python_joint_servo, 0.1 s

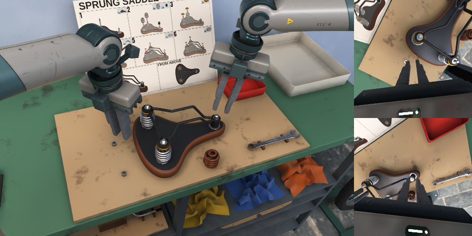R joints 121 36 -113 104 -64 75 95, 579 -157 120, 0 12 -99, -56 -83 -10, 20. L joints 114 29 -110 99 112 -73 14, 609 106 81, 0 -12 -99, -76 -65 8, 20. Torso joints 590. Base. Camera 109 207 676, 61 -31 -73, -38 -92 8
right.servo_j([2.106, 0.630, -1.967, 1.823, -1.111, 1.308, 1.652])
right.gripper.move(0.020)
left.servo_j([1.982, 0.512, -1.920, 1.723, 1.961, -1.281, 0.240])
left.gripper.move(0.020)
torso.move(0.590)
base.move(0.000, 0.000, 0.000)

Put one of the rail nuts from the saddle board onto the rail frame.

right.servo_j([2.042, 0.703, -1.880, 1.837, -1.129, 1.310, 1.097])
left.servo_j([2.020, 0.474, -2.011, 1.665, 1.985, -1.277, 0.692])
